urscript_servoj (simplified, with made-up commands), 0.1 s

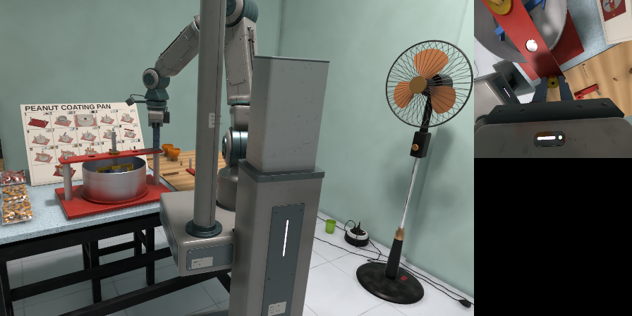R joints 12 14 48 124 -14 47 -34, 389 198 171, 0 0 -100, 98 -19 0, 22. Torso joints 401. Base. Camera -785 360 489, 89 -36 -29, -35 -93 7
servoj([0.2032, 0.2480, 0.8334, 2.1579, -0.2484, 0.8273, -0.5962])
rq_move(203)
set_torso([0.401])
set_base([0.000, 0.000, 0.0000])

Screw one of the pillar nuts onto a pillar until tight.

servoj([0.1088, 0.2265, 0.7236, 2.1579, -0.2056, 0.8200, -0.1390])
rq_move(254)
set_base([0.000, 0.000, 0.0004])
